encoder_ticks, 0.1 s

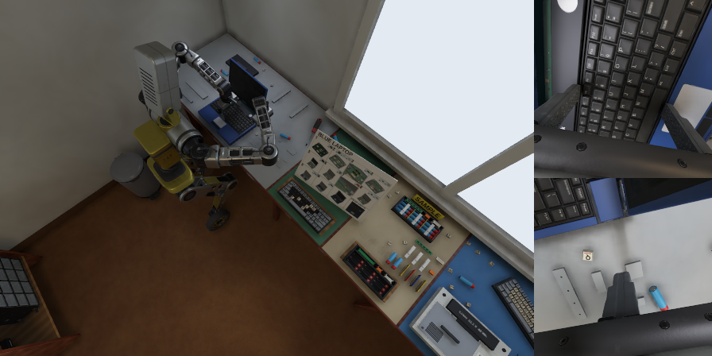R joints 87 43 -86 105 81 -89 -29, 463 -170 80, 13 0 -99, 99 1 13, 0. L joints 102 25 -111 110 94 -71 -7, 389 64 41, 3 0 -100, -100 -1 -3, 110. Torso joints 292. Base. Camera -80 -847 1268, 26 32 -91, 75 -66 -2
3036,2543,1071,3242,2975,1038,1713,0,3213,2332,784,3296,3113,1235,1971,110,292,0,0,2048

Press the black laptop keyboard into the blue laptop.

3036,2543,1071,3242,2975,1038,1713,0,3216,2332,786,3297,3116,1233,1971,110,292,0,0,2048
